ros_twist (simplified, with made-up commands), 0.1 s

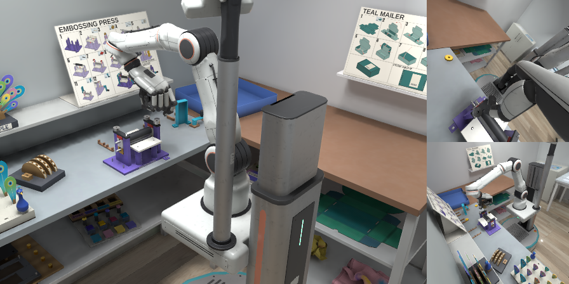R 487 -70 180, 0 1 -100, -92 -39 -1, 17, tips 37 44 158, 23 105 162, 9 61 111, -14 57 96, -30 55 85. Base. Camera -752 971 889, 60 -66 -46, -73 -68 2

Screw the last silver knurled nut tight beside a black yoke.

twist: {linear: {x: 0.000, y: 0.000, z: 0.000}, angular: {x: 0.00, y: 0.00, z: 0.00}}
gripper: {position: 0.039}
thumb: {thumb_x: 0.099, thumb_y: 0.268, thumb_z: -0.167}
index: {index_x: 0.079, index_y: 0.260, index_z: -0.112}
middle: {middle_x: -0.005, middle_y: 0.613, middle_z: 0.073}
ring: {ring_x: -0.051, ring_y: 0.552, ring_z: 0.235}
little: {little_x: -0.090, little_y: 0.292, little_z: 0.289}
cmd_vel: {linear: {x: 0.000, y: 0.000}, angular: {z: 0.00}}
